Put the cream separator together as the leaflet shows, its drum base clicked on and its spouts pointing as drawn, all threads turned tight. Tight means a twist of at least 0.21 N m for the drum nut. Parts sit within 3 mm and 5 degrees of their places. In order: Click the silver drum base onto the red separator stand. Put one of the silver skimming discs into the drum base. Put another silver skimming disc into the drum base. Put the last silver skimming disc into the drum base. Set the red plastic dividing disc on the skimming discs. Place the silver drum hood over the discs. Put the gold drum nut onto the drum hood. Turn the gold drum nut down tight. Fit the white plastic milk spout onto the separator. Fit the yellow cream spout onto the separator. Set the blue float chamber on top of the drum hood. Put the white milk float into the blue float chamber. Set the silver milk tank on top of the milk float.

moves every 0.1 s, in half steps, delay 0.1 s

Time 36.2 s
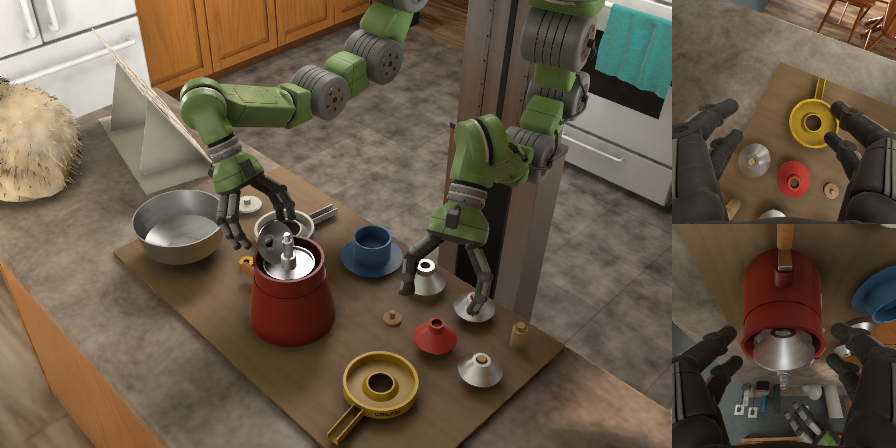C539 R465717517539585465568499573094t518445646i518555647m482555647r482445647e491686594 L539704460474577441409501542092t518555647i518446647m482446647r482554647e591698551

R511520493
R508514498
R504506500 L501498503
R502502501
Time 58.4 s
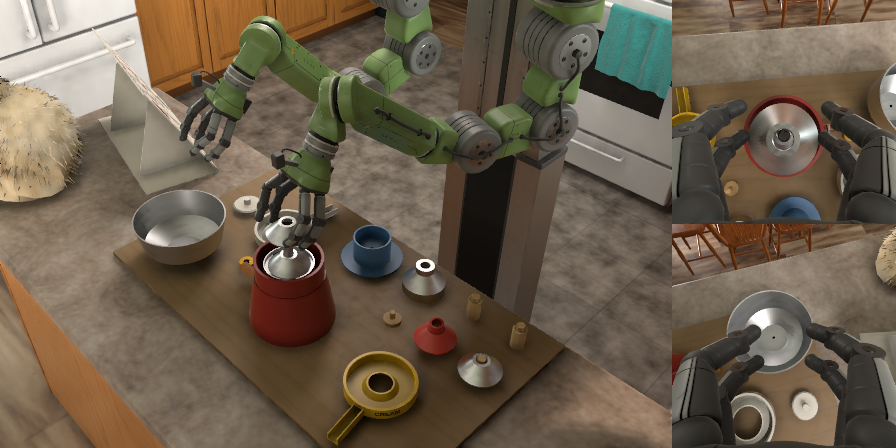C539 R427702570443576471454500589045t518470646i518531647m482531646r482470647e512702624 L473706505455583467442500581074t518545647i518455647m482454647r482546646e564691552

L503514499m500506499
hold
hold
hold
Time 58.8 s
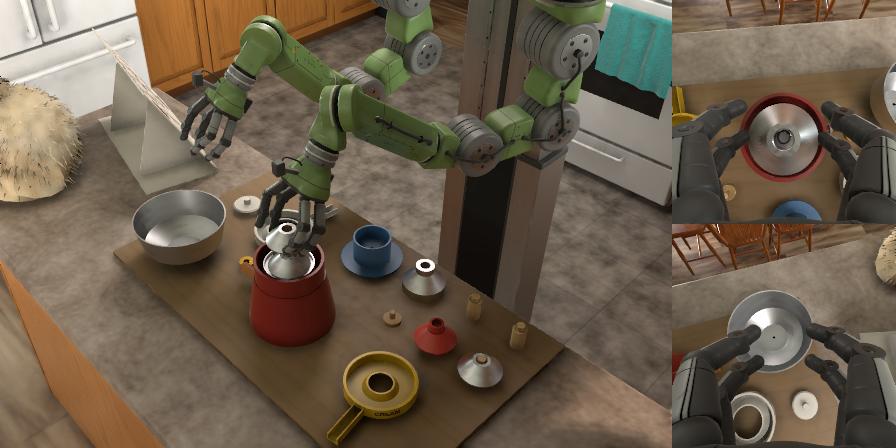C539 R427702570443576471454499589045t518470647i518531647m482531646r482470647e512702624 L473708505455583468442500581074t518545647i518455647m482454646r482546646e564693552

L502502501m500506500
L502506501497500501500
L502508501
L502510501m500507500
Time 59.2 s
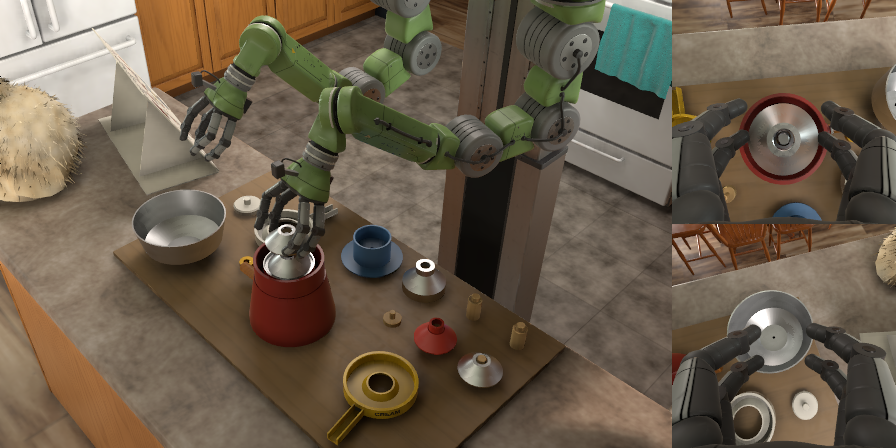C539 R427702570443576471454499589045t518470646i518531647m482531646r482470647e512702624 L473710505455583467442501581074t518545647i518455647m482454646r482546646e564693552

L502514501
L502518501
L503518499r500493501
L504518500
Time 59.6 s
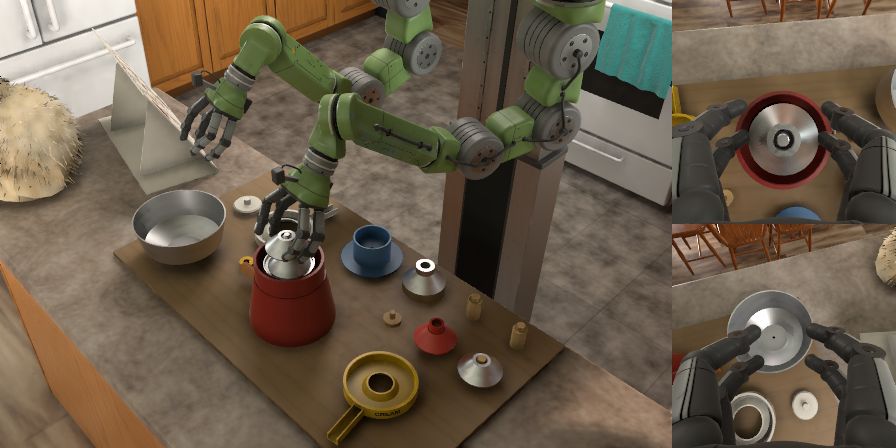C539 R427702570443576471454500589045t518470647i518531647m482531646r482470647e512702624 L473714505455583467442501581074t518545647i518455647m482454646r482546646e565695553

L504518500
L503518502m500507500r500493500
L502516501
L502514501
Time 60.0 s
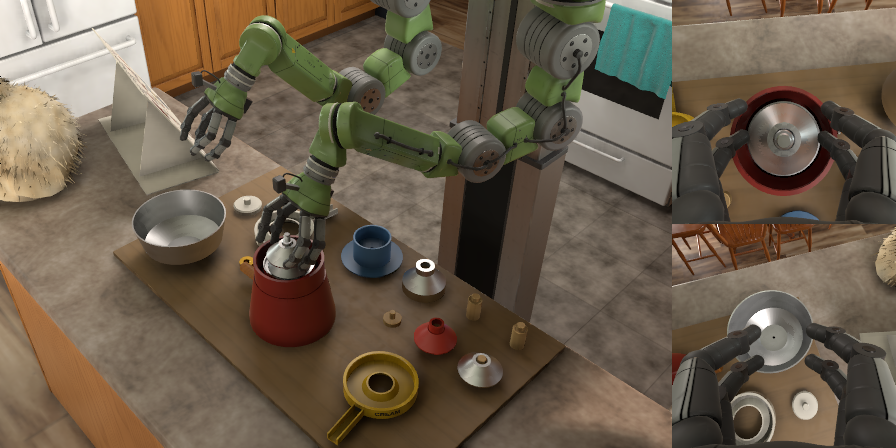C539 R427702570443576471454499589045t518470646i518531647m482531646r482470647e512702624 L473717505455583467442501581074t518545647i518455647m482454646r482546647e566697553

L502510501
L502506501t500504500i500497500m500504501r500496500
Lt500507500i500493500m500500501r500501500
L504500500m500499501r500502500
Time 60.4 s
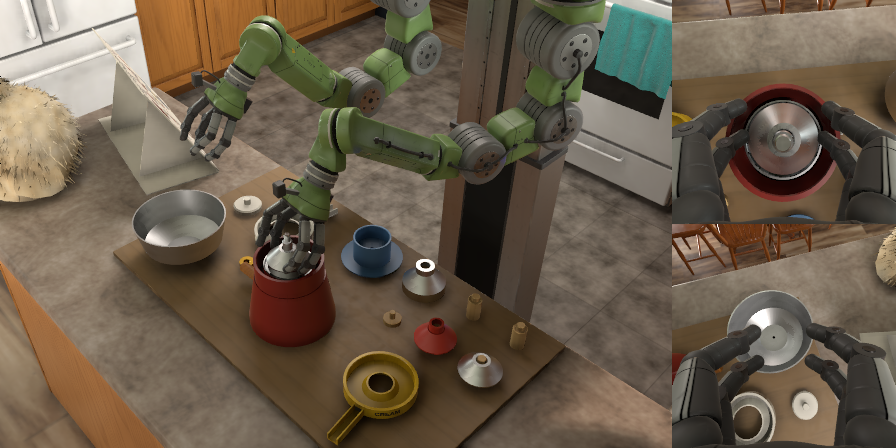C539 R427702570443576471454499589045t518470646i518531647m482531646r482470647e512702624 L473720505455583467442501581079t518548647i518452647m482453647r482546647e567698554

L504500500m500498500r500503500
Lm500497500r500503500
Lm500496500r500504500
hold
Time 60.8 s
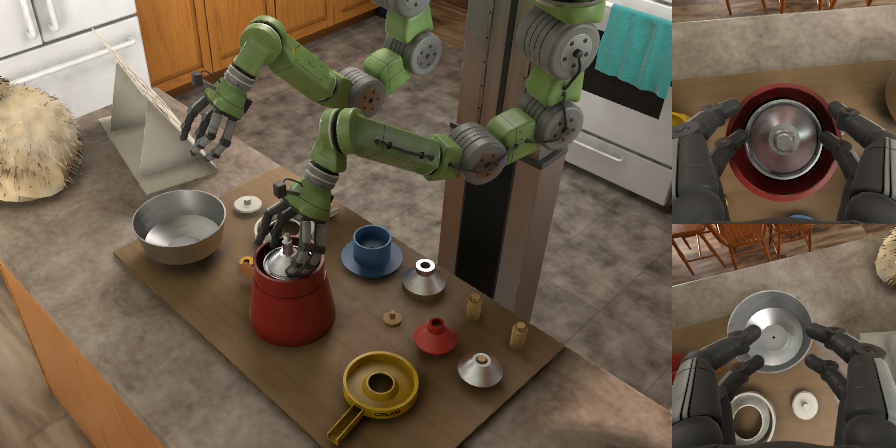C539 R427702570443576471454499589045t518470646i518531647m482531646r482470647e512702624 L473720505455583467442501581087t518552647i518448647m482451647r482549647e567698554

Lm500497499
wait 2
L502498501
L502496501r500501499
L502486501
L503472499501498498500t500503500i500498500m500498500r500503500
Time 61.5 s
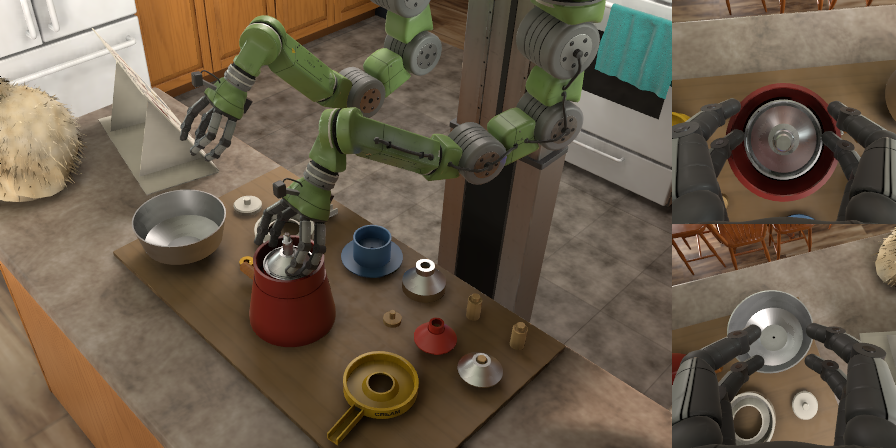C539 R427702570443576471454499589045t518470646i518531647m482531646r482470647e512702624 L473719505455583467442501581087t518552647i518448647m482448646r482552647e567698553

L507454499504490498500i500497500r500503500
L513440498508480498500m500498500
L529432489512470495500
L551430479511464493500
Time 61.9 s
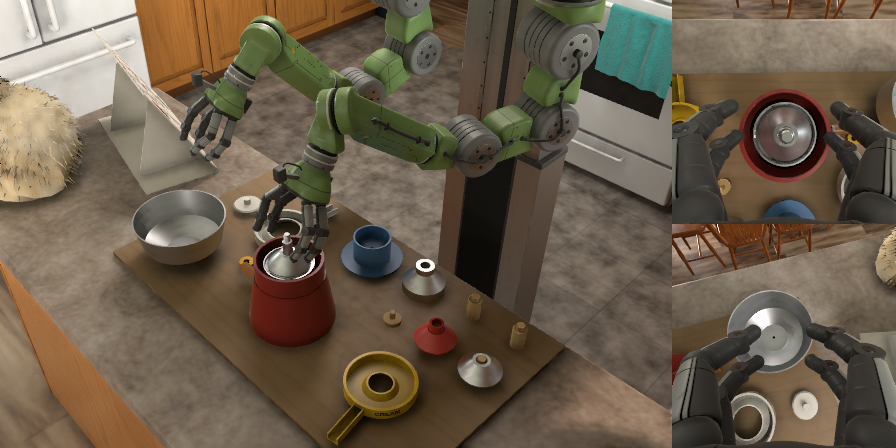C539 R427702570443576471454500589045t518470647i518531647m482531646r482470647e512702624 L476707503462586465431498572092t518554647i518446647m482446646r482554647e563690552

L572446470511462493500
R504498500 L588468463510460494500
L596488460508458493500e524492490
L597502459507456492500e524502490
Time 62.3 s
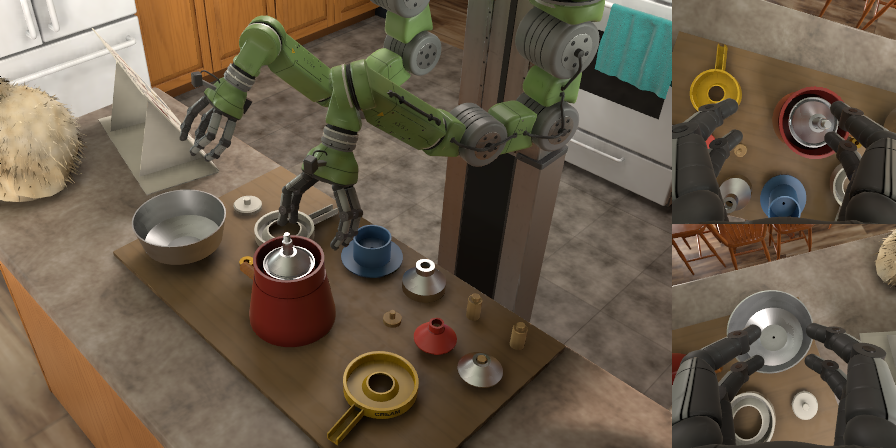C539 R428702570443576470454500589045t518470646i518531647m482531646r482470647e512702624 L494699496476590463413497548093t518554647i518446647m482446646r482554647e566685550

L595514458504456493500e524512490
Re497500498 L594522459504456493500e526516491
L593528461502456492500
L591534462499458493500
